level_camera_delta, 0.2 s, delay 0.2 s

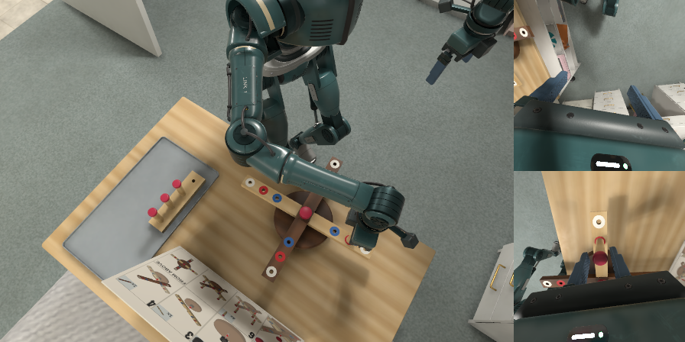R 233 820 193, 1 100 -1, -38 0 -93, 37. L 459 654 562, 0 100 0, 83 0 56, 110. Base. Camera 965, -2 91 40, 100 2 0

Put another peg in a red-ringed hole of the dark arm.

R498482501500499500500 B500500500
